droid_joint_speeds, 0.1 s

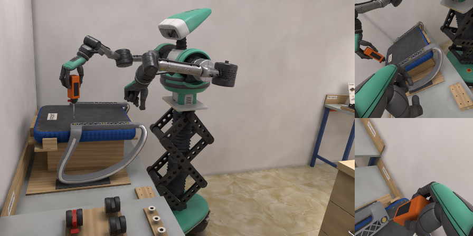R joints 89 -5 -66 56 52 -75 27, 604 142 461, 3 -3 -100, 88 48 1, 36, tips 14 17 124, 21 67 126, 4 69 126, -13 59 121, -27 63 110. L joints 58 96 -49 93 131 -89 -81, 366 447 436, 1 0 -100, -16 99 -1, 13, tips 17 -27 106, 17 -66 107, 6 -43 74, -10 -41 65, -21 -39 59. Torso joints 293. Base. Camera 622 1466 739, -37 -88 -30, -93 36 10

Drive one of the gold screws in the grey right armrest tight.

[0.00, -0.01, 0.00, 0.00, 0.00, 0.00, 0.00, 0.79, 0.000, 0.000, 0.000, 0.000, 0.000, 0.000, 0.000, 0.000, 0.000, 0.000, 0.000, 0.000, 0.000, 0.000, 0.000, 0.00, 0.00, -0.01, 0.00, 0.00, 0.00, -0.01, 0.87, 0.000, 0.000, 0.000, 0.000, 0.000, 0.000, 0.000, 0.000, 0.000, 0.000, 0.000, 0.000, 0.000, 0.000, 0.000, 0.001, 0.000, 0.000, 0.00]
